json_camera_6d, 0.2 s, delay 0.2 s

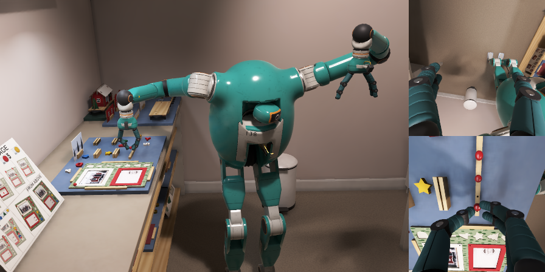R -348 49 1807, 3 93 36, 100 -5 4, 9, tips 0 -12 145, 12 12 146, -12 17 146. L 601 -165 1531, 3 93 35, -99 8 -11, 126, tips 0 75 145, 12 -74 147, -12 -74 147. Base. Camera 745, -3 -93 -35
{"right": {"position": [-0.348, 0.049, 1.807], "rotation": [-0.053, -0.355, 0.933, 0.998, -0.046, 0.039], "gripper": 0.009, "thumb": [0.000, -0.012, 0.145], "index": [0.012, 0.012, 0.146], "middle": [-0.012, 0.017, 0.146]}, "left": {"position": [0.601, -0.165, 1.531], "rotation": [0.134, 0.347, -0.928, -0.990, 0.080, -0.113], "gripper": 0.126, "thumb": [0.000, 0.075, 0.145], "index": [0.012, -0.074, 0.147], "middle": [-0.012, -0.074, 0.147]}, "base": [0.000, 0.000, 0.000]}

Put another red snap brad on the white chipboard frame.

{"right": {"position": [-0.366, 0.078, 1.718], "rotation": [-0.053, -0.348, 0.936, 0.998, -0.051, 0.037], "gripper": 0.000, "thumb": [0.000, -0.006, 0.143], "index": [0.012, 0.005, 0.143], "middle": [-0.012, 0.018, 0.146]}, "left": {"position": [0.601, -0.165, 1.531], "rotation": [0.134, 0.348, -0.928, -0.990, 0.080, -0.113], "gripper": 0.126, "thumb": [0.000, 0.075, 0.145], "index": [0.012, -0.074, 0.147], "middle": [-0.012, -0.074, 0.147]}, "base": [0.000, 0.000, 0.000]}
